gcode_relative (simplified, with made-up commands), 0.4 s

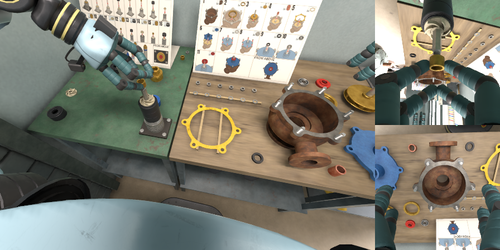R 402 -299 1120, 0 0 -100, 0 100 0, 112, tips 19 -66 131, 19 66 131, -19 66 131, -19 -66 131. L 376 174 1048, 17 -63 -76, 96 26 0, 15, tips 19 15 131, 19 -16 131, -19 -7 128, -19 6 128. Base. Camera 120 14 1289, 52 11 -85, 21 -98 0

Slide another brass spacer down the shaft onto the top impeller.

T2 G91 G1 X-0.6 Y0.2 Z-30.4 A0.0 B0.0 C0.0 S0.6
